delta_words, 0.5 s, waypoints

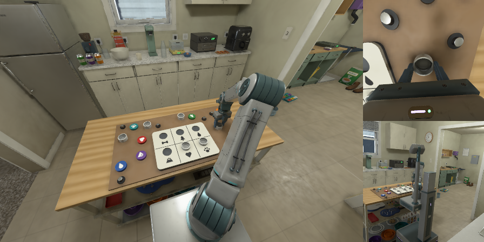R 268 614 607, 0 100 -1, 96 1 28, 52. Base. Camera 650, 0 69 73, 100 0 0

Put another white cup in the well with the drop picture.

R left 54 up 47 near 9 tipaway 0 close 10 B500500500
